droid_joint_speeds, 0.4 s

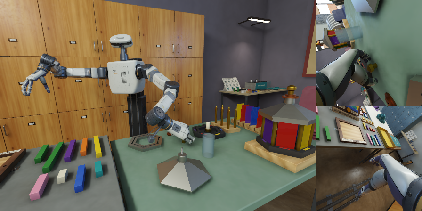R joints 94 57 -80 104 69 -77 47, 601 -271 283, 0 0 -100, 100 0 0, 96, tips 15 -12 123, 21 106 124, 4 106 125, -13 107 122, -28 104 102. L joints 56 50 -66 54 34 -111 55, 449 587 28, -80 4 -60, -19 -96 19, 65, tips 15 -6 125, 23 -86 125, 6 -87 125, -10 -41 64, -22 -39 59. Torso joints 649. Base. Camera 1184 739 368, -91 -36 -21, -36 93 -4

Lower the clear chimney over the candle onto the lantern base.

[0.00, 0.00, 0.00, 0.00, 0.00, 0.00, 0.00, 0.00, 0.000, 0.000, 0.000, 0.000, 0.000, 0.000, 0.000, 0.000, 0.000, 0.000, 0.000, 0.000, 0.000, 0.000, 0.000, 0.17, 0.16, -0.04, 0.25, 0.09, -0.17, -0.03, 0.32, 0.000, 0.000, 0.000, 0.000, 0.000, 0.000, 0.000, 0.000, 0.000, 0.000, 0.002, 0.002, 0.001, 0.000, 0.005, 0.001, 0.000, 0.000, 0.000]
